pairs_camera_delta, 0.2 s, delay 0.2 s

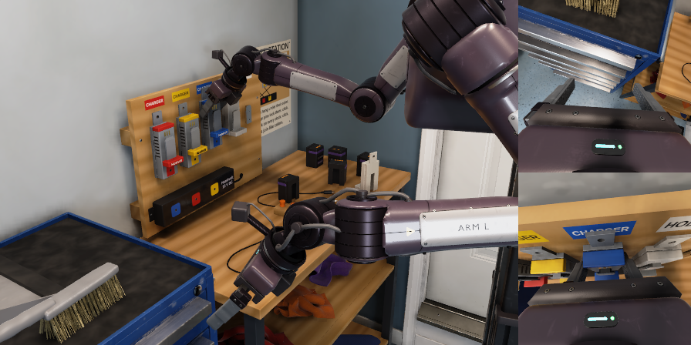R -142 -183 1523, -52 56 64, 57 -33 75, 57. L -45 203 838, -58 64 51, 34 -37 86, 110. Base. Camera 719, -3 -93 -37

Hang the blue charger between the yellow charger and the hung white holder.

R: position x=+1 y=+25 z=+11 rotation rx=-0.2 ry=-0.2 rz=+0.4 grip=-10 | L: position x=+0 y=+0 z=+0 | base forward=+0 left=+0 turn_left=+0.0
